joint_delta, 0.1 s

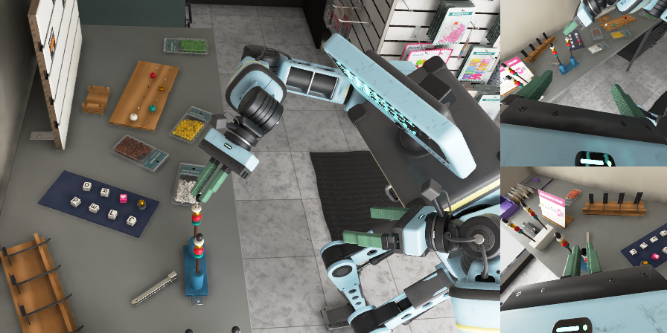R joints 135 24 -72 98 -116 68 43, 639 8 1007, 67 46 -58, 57 -82 0, 12. L joints 114 62 -14 142 102 -84 17, 378 191 1072, 60 -62 -50, -79 -53 -30, 110. Torso joints 235. Base. Camera 830 684 1832, -27 -64 -72, -95 28 11

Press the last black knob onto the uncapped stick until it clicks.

R497494498493494496499488 B500500500
